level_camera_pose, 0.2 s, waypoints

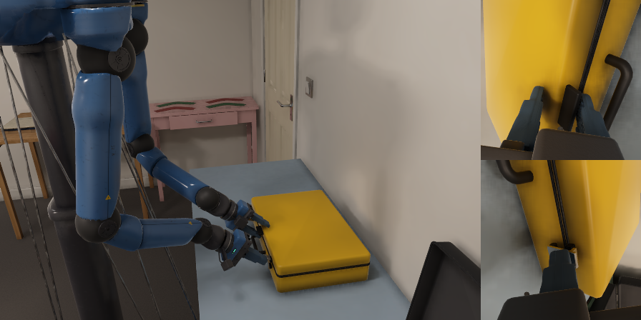R 39 754 960, 80 58 13, 58 -81 9, 0. L 45 737 1102, 77 62 13, -61 78 -10, 39. Base. Camera 831, -1 40 92, 100 4 0
R510688490580558513558419509000 L511684526577562513439578490039 B500500500

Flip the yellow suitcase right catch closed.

R511688490581557514556418509000 L511686526575565512436576489036
